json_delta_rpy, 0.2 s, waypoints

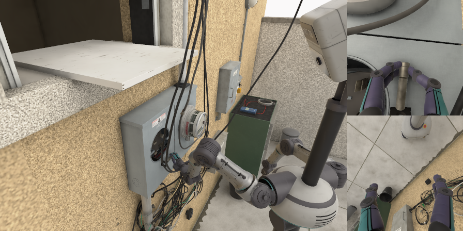R 365 -184 1138, 0 0 -100, 0 100 0, 83, tips 0 -50 96, 8 49 97, -8 49 97. L 393 404 1470, 97 26 -3, -2 -3 -100, 8, tips 0 9 94, 8 -10 96, -8 -11 97. Camera -460 636 2167, 85 -24 -46, -27 -96 0

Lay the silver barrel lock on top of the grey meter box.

{"right": {"position": {"x": 0.0, "y": 0.1, "z": 0.0}}, "left": {"position": {"x": 3.3, "y": -8.0, "z": 6.0}, "rotation": {"roll": -4.0, "pitch": 4.3, "yaw": -0.1}, "grip": 0.00, "thumb": {"thumb_x": 0.0, "thumb_y": -31.0, "thumb_z": -29.0}, "index": {"index_x": 0.0, "index_y": 30.2, "index_z": -22.3}, "middle": {"middle_x": 0.0, "middle_y": 33.0, "middle_z": -27.0}}}
